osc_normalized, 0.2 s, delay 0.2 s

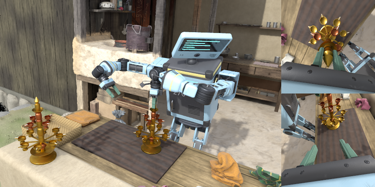R 349 -429 323, -7 73 -68, 100 9 0, 68. L 371 -101 333, 0 0 -100, -95 -30 0, 26. Base. Camera 1558 531 900, -80 -50 -34, -54 84 5

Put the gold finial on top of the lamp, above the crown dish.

[0.000, 0.000, 0.000, 0.000, 0.000, 0.000, -0.23, 0.000, 0.000, 0.000, 0.000, 0.000, -0.029, 1.00, 0.000, 0.000, 0.000]
